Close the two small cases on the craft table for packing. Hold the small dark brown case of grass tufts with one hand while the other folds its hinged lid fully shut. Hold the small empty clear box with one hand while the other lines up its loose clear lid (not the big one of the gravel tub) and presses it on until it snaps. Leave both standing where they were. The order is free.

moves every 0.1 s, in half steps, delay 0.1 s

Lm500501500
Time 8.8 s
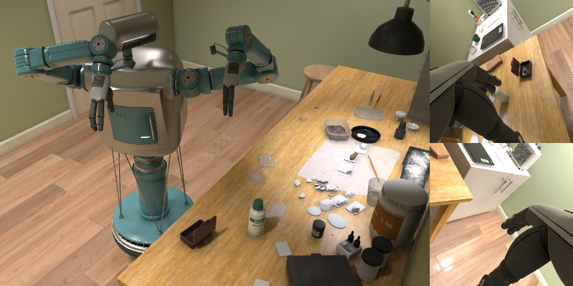C533 R413655518500600500487500401096t515488623i521606624m504606625e346624555 L512650534500600500513500599096t515512623i521394624m504394625e550647602

R506502497500498497500t500506501i500494501m500494500 L503504500500498500500t500496501i500505501m500505500
R516506493499498490500t500511501i500489501m500488500e497500500 L507508499500496500500
R529512487498496483500t500511501i500488501m500488500e494502500 L513514499500494500500t500496501i500505501m500505500
R540516481496492476500t500512500i500488500m500488500e497510494 L516520499500492500500t500494500i500505500m500505500
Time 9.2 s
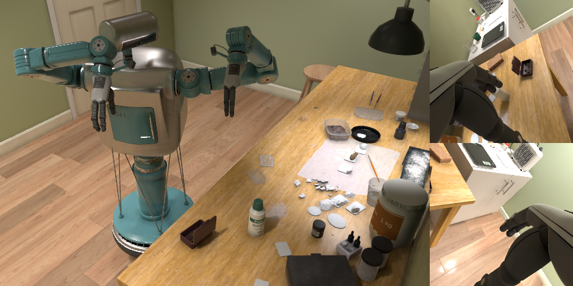C533 R417656516507600499489500401083t515498624i521595626m504596625e346624555 L514652534500600500511500599094t515508624i521400625m504399625e550648603

R550522477497490470500t500512500i500489500m500488500e495526486 L521524499500488500500t500498500i500501500m500501500
R556524475497490467500t500503500i500499500m500499500 L526528498500486500500t500494501i500503500m500501500
R559524475497488465500t500508500i500496500m500497500 L531534498500484500500t500498500i500501500m500502500
R560526473495488463500t500503500m500496500 L535538497500482500500t500495501i500503501
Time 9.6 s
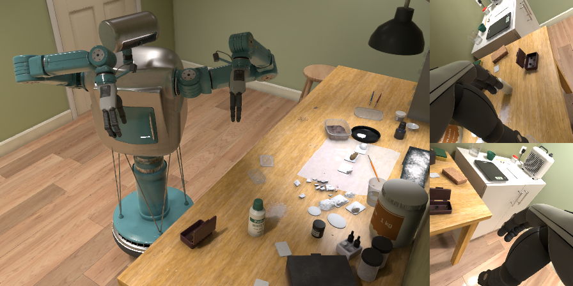C533 R429661511529596498496500400066t515507625i521587626m504589625e346631551 L519658533500600500501500600085t515502625i521404626m504401625e550648611

R560528470495488463500t500504500i500497500m500497500 L535542497500480500500t500491501i500505501m500504500
R560528470495490463500t500501500m500498500 L537544498500480500500t500501500i500500499m500501500
R560526470495490463500t500503500i500498500m500499500 L540542498499480499500i500498499
R560526470495488463500t500508500i500495500m500497500 L538542497499480499500
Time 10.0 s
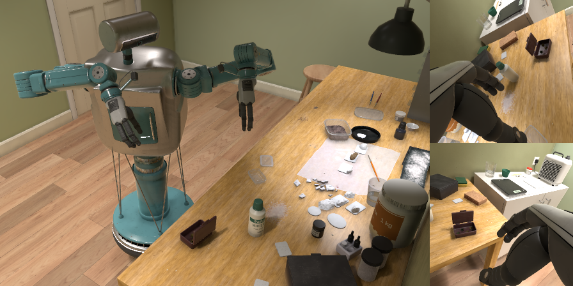C533 R443666505554584499504496400058t515511624i521584626m504585625e346643547 L527667533500600500486500599081t515500625i521405625m504404625e548647619

R560528470495488463500t500499500i500499500m500499500 L535542497500480500500
R560528470497490465500i500501500 L535540497500482500500
R562528472497490465500 L533536497500484500500
R562528472494490464500 L528532498500484500500
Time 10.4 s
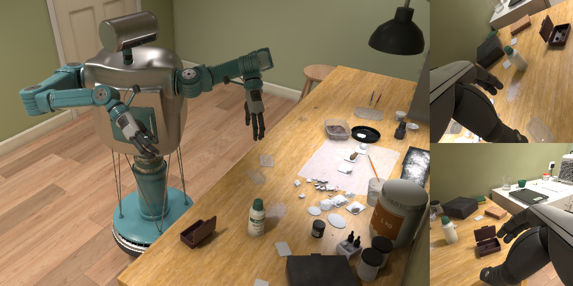C533 R457671499574568503511492401057t515511625i521583626m504583625e351656544 L535675532500600500473500596084t515502625i521403625m504404625e547647623

R557528473495490466500 L523528498500486500500e498504504
R550524477497492470500e531550498 L518522499501490499500
R539518480496494476500e525530501 L516516499500492500500
R526512487498496483500e520514501 L511510500
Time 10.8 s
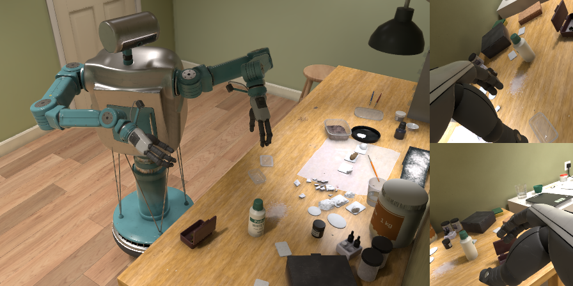C533 R468676494586551506515486402058t515510624i521583626m504583625e357667543 L539680532500600500465500594084t515502625i521403625m504404625e547647624

R514508495499498490500 L506506500500496500500
R506504497
hold
R500498500
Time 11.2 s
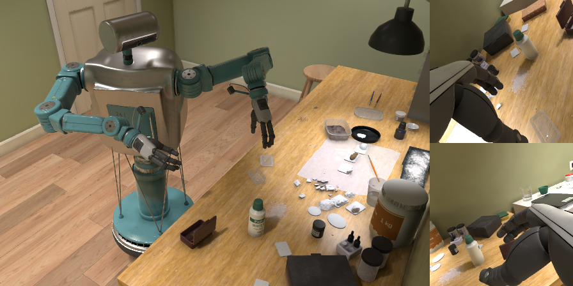C533 R470677493588547507515485402058t515510624i521583626m504583625e358668543 L540681532500600500463500593084t515502625i521403625m504404625e547647624

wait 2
R500502500 L500502500
R501510499e500512497 L499510499e494496503
R500526497e500534492 L500524497e487496504
R499542496e496556487 L500540497501500499500e483504505
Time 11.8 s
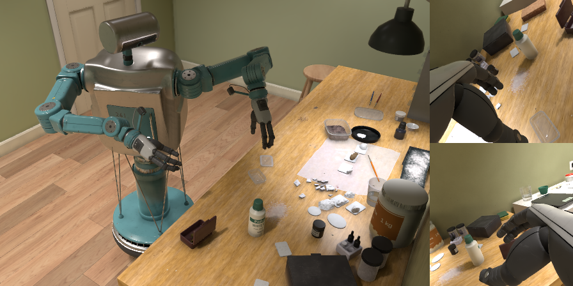C533 R470679493588547507515485402058t515510624i521583626m504583625e359671543 L540684531500600500463500593084t515502625i521403625m504404625e546646625

R499552496503500500500e496566484 L500550497e482512504
R500554497e496570484 L500554497e480518505
R500552500e496568484 L500552500e482522504
R500542500e496558484 L500542500e483526502
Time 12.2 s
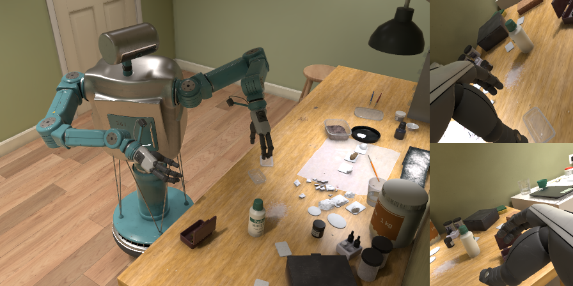C533 R470691492588547507515486402058t515510624i521583626m504583625e358686539 L540695531500600501463499593084t515502625i521403625m504404625e542650625

R500540500e496554484 L500540500e483526502
R500540500e496554484 L500540500e482528501
R500540500e496556484 L500540500e482530501
R500538500e498554483 L500538500e482530501
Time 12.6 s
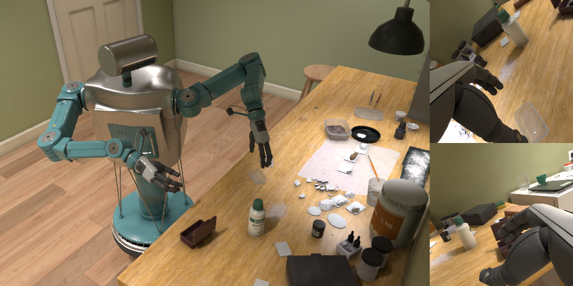C533 R470699492588547507515486402058t515510624i521583626m504583625e357698536 L540704531500600501463499593084t515502625i521403625m504404625e538656626

R501540501e498556483 L499540501e480530502
R500538503e498558483 L500540503e479530504
R500530503497500500500e499552482 L500534503e477532505
R501516504e499536484 L501520504e480524505
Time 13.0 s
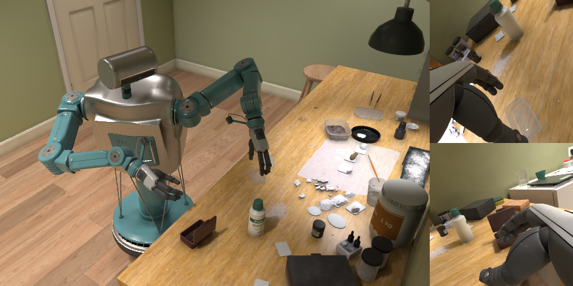C533 R470707492588547507515486402058t515510624i521583626m504583625e357710532 L540712531500600501463500593084t515502625i521403625m504404625e533662627

Re502516493 L500506503499500501500e487510504
hold
R500500503 L501500501
hold
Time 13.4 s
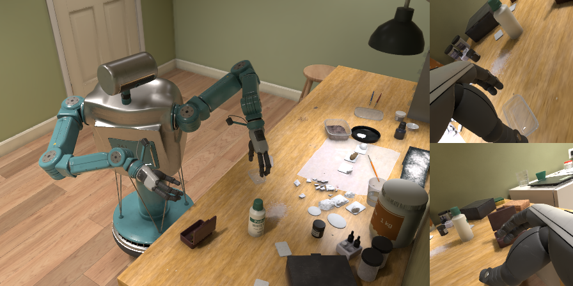C533 R470707493588547507515485402058t515510624i521583626m504583625e357711531 L540712532500600500463500593084t515502625i521403625m504404625e532664627

hold
L501512499e510516499
L503526497500502500500e517532498
L503536497e520540498
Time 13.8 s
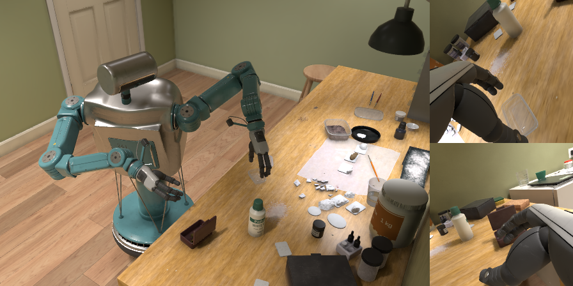C533 R470708493588547507515485402058t515510624i521583626m504583625e357712531 L540715531500600500464500593084t515502625i521403625m504404625e534667627

L501538499e518538499
L500534500501500499500e513526499
L500526500
hold
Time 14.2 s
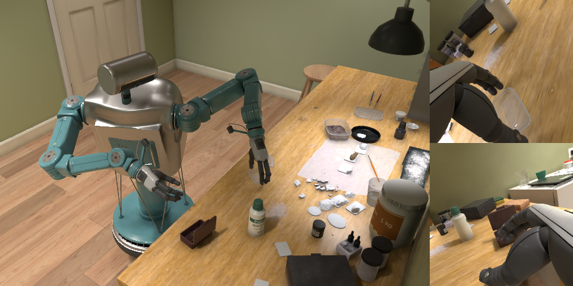C533 R470708493588547507515485402058t515510624i521583626m504583625e357712531 L540722531500600500464500593084t515502625i521403625m504404625e536672627

L500504500
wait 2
Lt500499499i500503500m500503500
Lt500497499i500505500m500505500
Lt500496500i500505500m500505500
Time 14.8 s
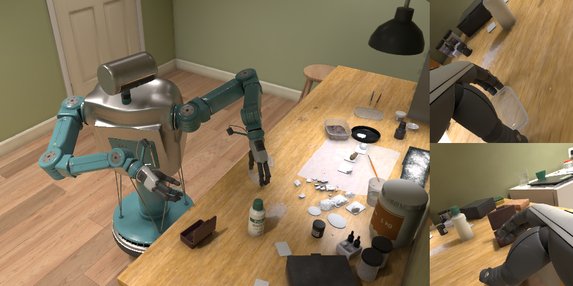C533 R470708493588547507515485402058t515510624i521583626m504583625e357712531 L540722531500600500464500593080t515501624i521406625m504406625e536672627

Lt500494500i500505500m500505500
Lt500494500i500505500m500505500
Li500505500m500505500
Lt499500500i500505500m500505500
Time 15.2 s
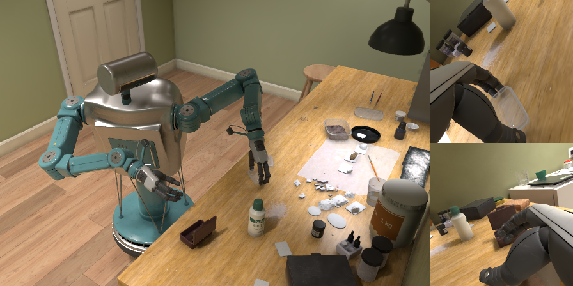C533 R470708493588547507515485402058t515510624i521583626m504583625e357712531 L540722531500600500464500593069t515496624i521412625m504412625e536672627

Lt500496500i500502500m500501500
Lt500491501i500503501
Lt501487500i500504500m500501499
Lt500489500m500502500
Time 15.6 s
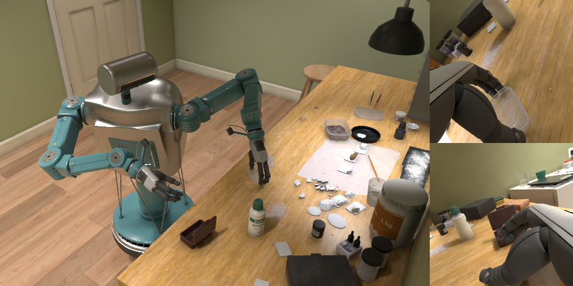C533 R470708493588547507515485402058t515510624i521583626m504583625e357712531 L540722531500600500464500593068t515494625i521412626m504411625e536672627

Li500507500m500504500
hold
hold
L500484500t501491500
L499468499500502500500
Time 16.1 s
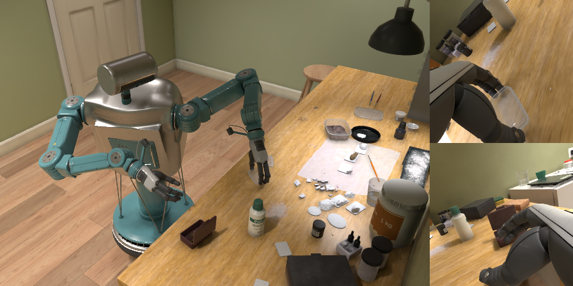C533 R470708493588547507515485402058t515510624i521583626m504583625e357712531 L540722531500600501464500593067t515494624i521412625m504412625e536672627

L489464491500512500500
L481474483500524500500
L475488477500532500500
L471496475500536500500
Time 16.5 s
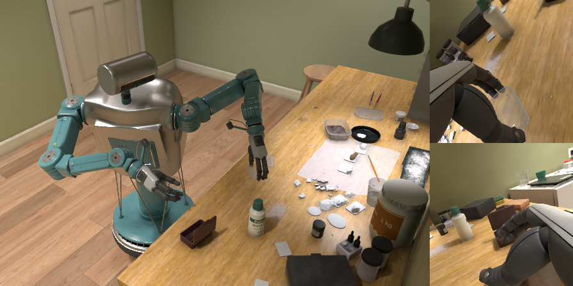C533 R470708493588547507515485402058t515510624i521583626m504583625e357712531 L538716529501600500475500597067t516494624i521413625m504412625e538673624

L470500474499538501500
L471502472499538501500
L471502472500538500500
L470502474500538500500
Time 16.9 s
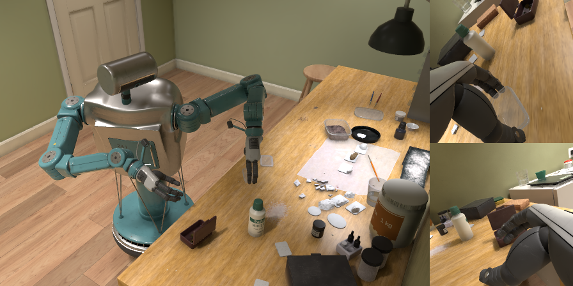C533 R470708493588547507515485402058t515510624i521583626m504583625e357712531 L531716523500600500503500600067t516494624i521413625m504412625e542677617

L470500474500538500500
L470500474500538500500
L470500474500538500500
L471502475500538500500
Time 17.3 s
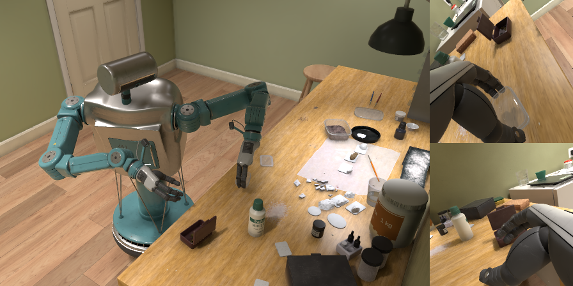C533 R470708493588547507515485402058t515510624i521583626m504583625e357712531 L525716517501600500531500595067t516494624i521413625m504412625e546681608

L470502474500538500500
L470502474500536500500
L471502472500536500500
L471502472500538500500
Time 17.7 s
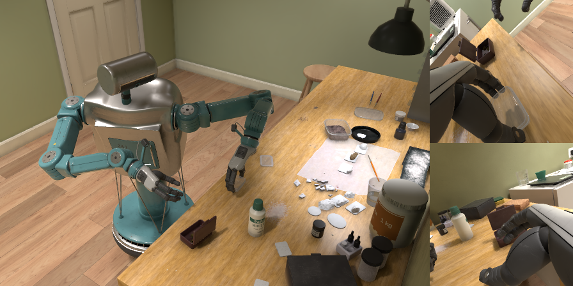C533 R470708493588547507515485402058t515510624i521583626m504583625e357712531 L518716512501600500556500583067t516494624i521413625m504412625e549685597

L470502474500538500500
L470500474500538500500
L470500474500538500500
L471502475500538500500
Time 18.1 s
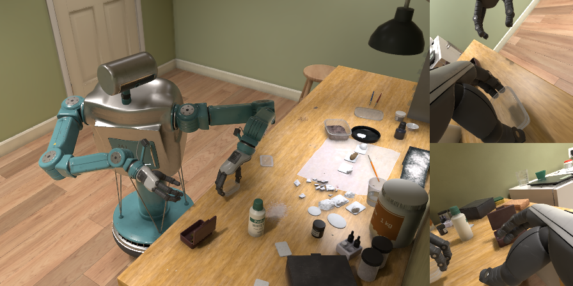C533 R470708493588547507515485402058t515510624i521583626m504583625e357712531 L512716506501600500577500564067t516494624i521413625m504412625e550689583

L470502474500536500500
L470500474500536500500
L470500474500538500500
L470500474500538500500
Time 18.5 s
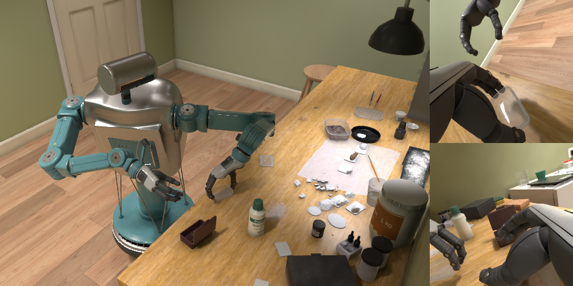C533 R470708493588547507515485402058t515510624i521583626m504583625e357712531 L506716501500600500592500540067t516494624i521413625m504412625e547695569

L470502474500536500500
L471504475500536500500e475512438
L478514480500530500500
L483524485500520500500
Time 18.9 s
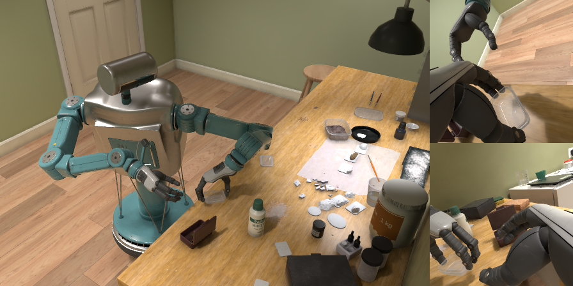C533 R470708493588547507515485402058t515510624i521583626m504583625e357712531 L499717495500600500599500514067t516494624i521413625m504412625e542698556

L493528493500510500500
L499526499
L500516500
hold
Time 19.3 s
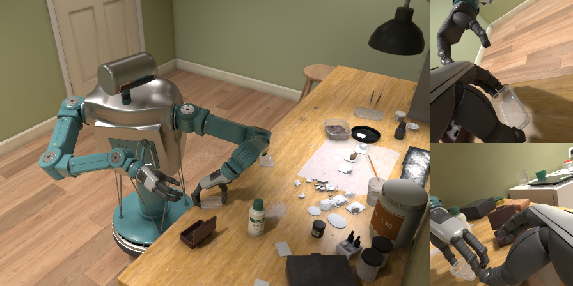C533 R470708493588547507515485402058t515510624i521583626m504583625e357712531 L498722494500600500600500507067t516494624i521413625m504412625e542699555

hold
Lt500495500i500503500m500502500
Lt499500500i500501500m500501500
Lt500501500i500499500m500499500
Lt500501500i500498500m500498500
Lt500502500i500497500m500497500
Lt500503500i500497500m500497500
Lt500507500i500493500m500493500
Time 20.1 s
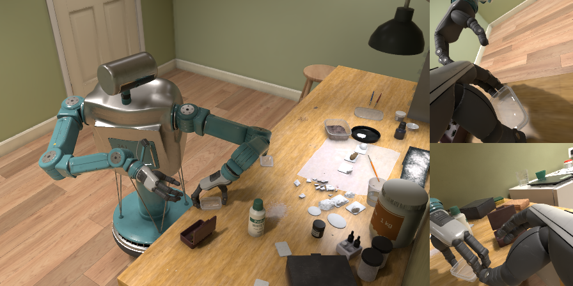C533 R470708493588547507515485402058t515510624i521583626m504583625e357712531 L498723494500600500600500508074t515498624i521409625m504409625e542699555

hold
hold
Lt500501500
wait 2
L500492500
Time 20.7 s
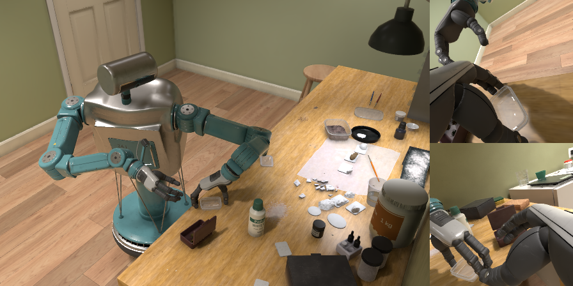C533 R470708493588547507515485402058t515510624i521583626m504583625e357712531 L498723494500600500600500508085t515504624i521404625m504403625e542699555

L500476500
L500458500
L500446500
L499446499
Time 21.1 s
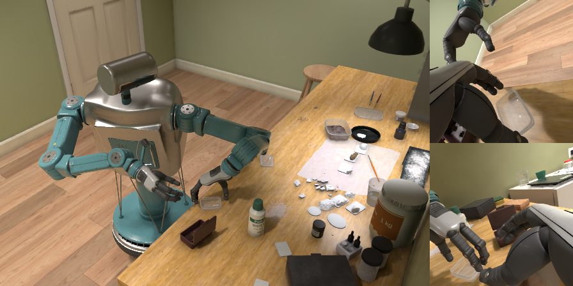C533 R470708493588547507515485402058t515510624i521583626m504583625e357712531 L498715494500600500600500508085t515504624i521404625m504403625e540698553

L499458499
L500474500
hold
L500498500
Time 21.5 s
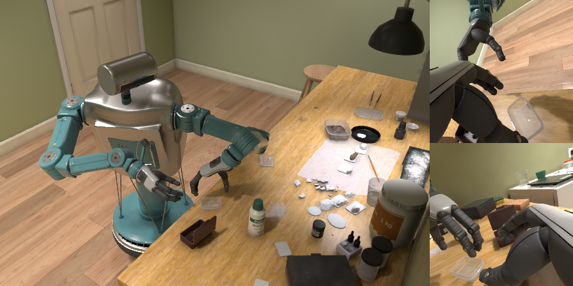C533 R470708493588547507515485402058t515510624i521583626m504583625e357712531 L498709494500600500600500508085t515504624i521404625m504403625e539697550

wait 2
Lm500501500
Lt500502500i498497500m500514498
Lt500505500i496494500m500540482
Lt500507499i495493498m501546464
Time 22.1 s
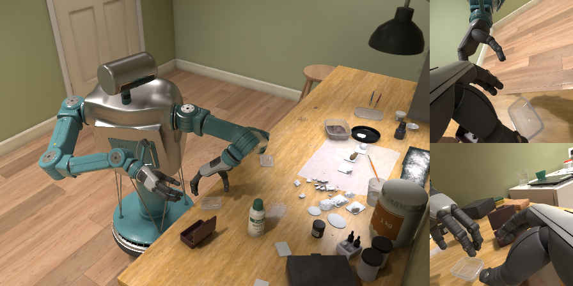C533 R470708493588547507515485402058t515510624i521583626m504583625e357712531 L498709494500600500600500508083t515505624i520401625m504413624e539697550

Lt500506499i496495499m502534454
Li498497499
hold
Lm500501495
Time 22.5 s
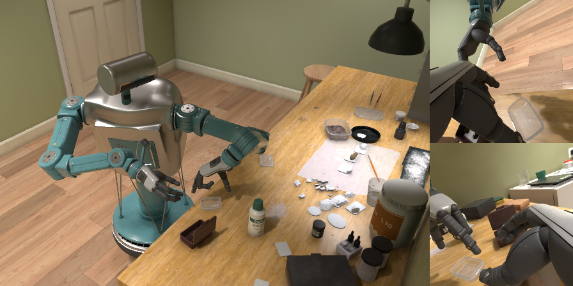C533 R470708493588547507515485402058t515510624i521583626m504583625e357712531 L498709494500600500600500508072t515512623i516395624m506456577e539697550

hold
R503502500 L503500506500498500500t500495501i499510501
R508504500e504492499 L511500514500492500500t500491501
R514506500e507488499 L523502528500484500500t500492501i500507501
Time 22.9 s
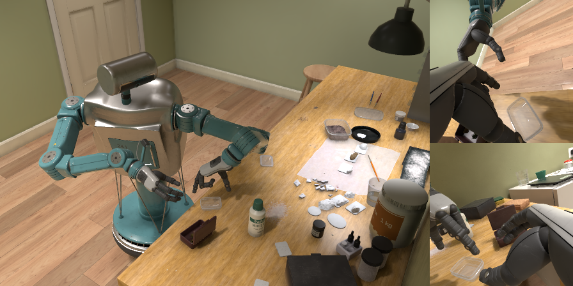C533 R471708493588547507515485402058t515510624i521583626m504583625e357711531 L499709495500600500600500510062t515507624i515403625m506456574e540696552

R517508500e511488497 L534504539500474500500t500495501i500504501
R523512501e516488499 L541506549500468500500t500498500i500500501
R527514499e518484499 L547506555500466500500i500499500
R530516502e521482499 L549506558500464500500
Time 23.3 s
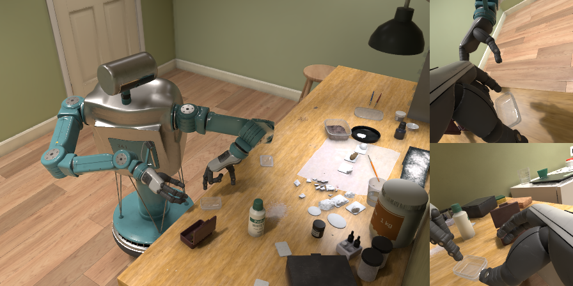C533 R476711493588547507515485402058t515510624i521583626m504583625e360708531 L507710505500600500595500531057t515502625i515405626m506456574e547693570

R531518501e524482499 L551506559500462500500
R531518498e527482499 L549506561501462501500
R530514499e525480501 L551506559501462501500
R525512501e521486502 L551506559500462500500
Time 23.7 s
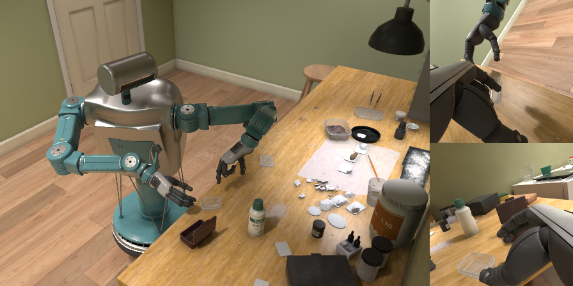C533 R482714493588547507516485402058t515510624i521583626m504583625e366704531 L518711518500600500582500557057t515502624i515404625m506456574e549686595

R518510499500500500500e520496503 L551506559500462500500
R514510500e514502503 L549506561500462500500e478492593
R510506499e511504503 L549506558500464500500
R507504502 L549506558500464500500
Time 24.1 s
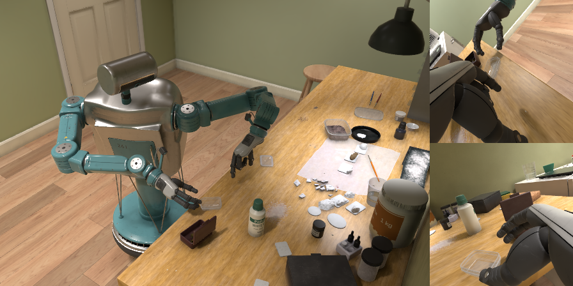C533 R486716493588547507516485402058t515510624i521583626m504583625e369704532 L528713530500600499564500577057t515502624i515404625m506456574e545684615

L551506559501462499500
R500500500 L551506559501462499500
L551506559500462500500
L549506558500464500500e462512561
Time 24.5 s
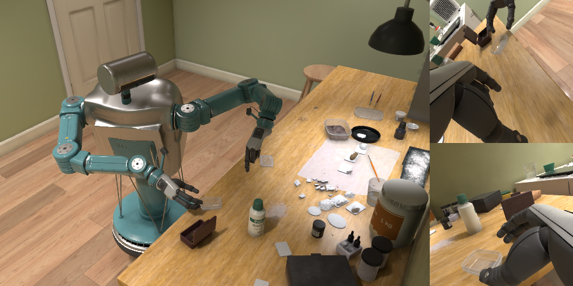C533 R486716493588547507516485402058t515510624i521583626m504583625e370704532 L539714543500600499540500592057t515502624i515404625m506456574e536683631

L548506559500464500500e469532549
L547506555501464501500e476542536
L543506551501468499500e479542531
L531504539501476499500e484532521
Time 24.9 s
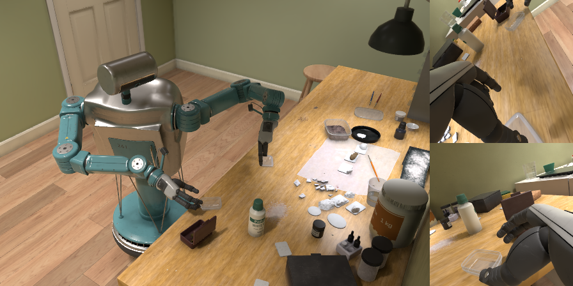C533 R486716493588547507516485402058t515510624i521583626m504583625e370704532 L549715555500600500515500599057t515502624i515404625m506456574e531691640

L522502526500482500500e490524512
L514502515500490500500e494514506
L507500507e499506501
hold
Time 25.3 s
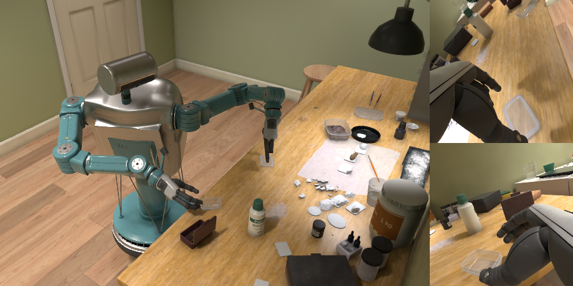C533 R486716493588547507516485402058t515510624i521583626m504583625e370704532 L552716559500600500507500600057t515502624i515404625m506456574e529695642

hold
hold
R508510500 L499514499e503520497
R518518502500498500500 L500528500e504540493
R525524504 L500536500e503550492
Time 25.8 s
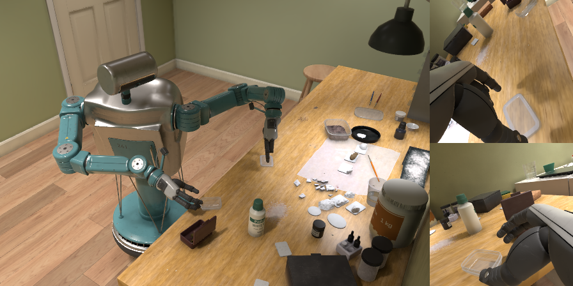C533 R487717493588547507516485402058t515510624i521583626m504583625e372705532 L552717559500600500507500600057t515502624i515404625m506456574e529699642

R524526502 L499534499e503548489
R521522502 L500526500e500536494
R516516502 L500520500e500526494
R508508500 L500512500e500514497
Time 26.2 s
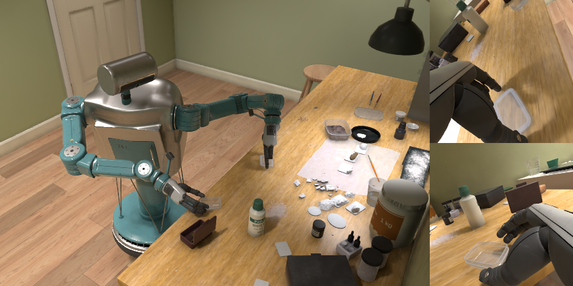C533 R492722493588547508516485403058t515510624i521583626m504583625e376708534 L553724559500600500507500600057t515502624i515404625m506456574e529707640

R503504500 Le502508496
hold
hold
Lt500496500i500503500
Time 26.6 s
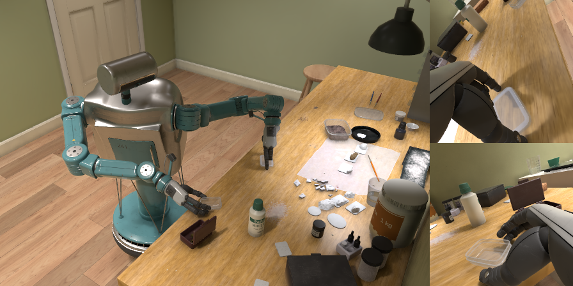C533 R493723494588547508516485402058t515510624i521583626m504583625e377708534 L552724559500600500507500600058t515503624i515404625m506456574e530708640

Lt500494500i500505500
hold
Lt500493500i500506500
Lt500493500i500506500
Lt500493500i500506500
Lt500492501i500507501
Lt500492501i500507501
Lt501498501i501502501
Lt501494500i501506500m500500499
Lm501500497
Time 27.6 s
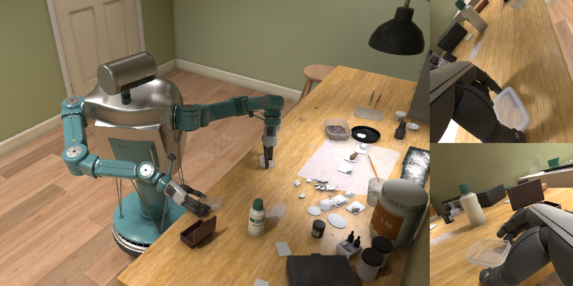C533 R492723494588547508516485402058t515510624i521583626m504583625e377708534 L552724559500600500507500600048t515496624i515410625m506456573e530708640

L500504500
Lm500500497
hold
Lm500500498
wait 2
Rt501508500i500505500m500497501
hold
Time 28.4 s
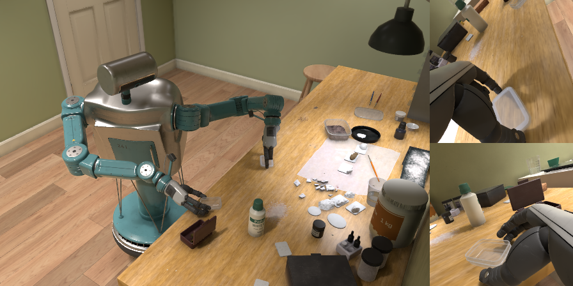C533 R492723494588547508516485402058t515510624i521583626m504583625e377708534 L552724559500600500507500600048t515496624i515411625m506456569e530708640

Rt501508500i500505500m500497500
Ri500504500m500496500
Rm500496500
Rt500502500i500502500
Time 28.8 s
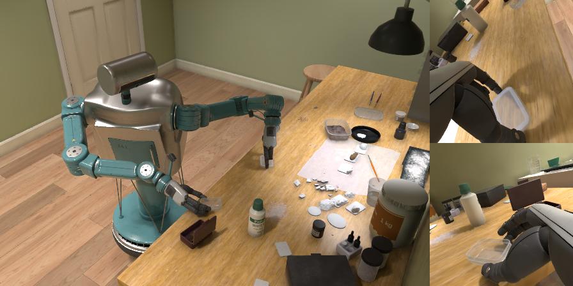C533 R492723494588547508516485402051t516518625i521590626m504579626e377708534 L552724559500600500507500600048t515496624i515411625m506456569e530708640

Ri500502500m499496500
hold
Ri500502500
Rm500498499
Ri500502500
hold
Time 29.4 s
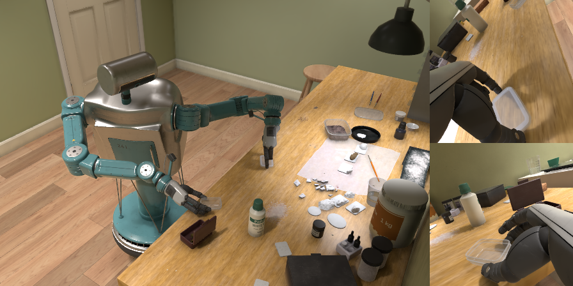C533 R492723494588547508516485402052t516518625i521593626m503578626e377708534 L552724559500600500507500600048t515496624i515411625m506456569e530708640

L500500500
R500502500 L500486500e507504490
R500504500 L497470497e515510481
R500506500 L485456484500510500500e528496465
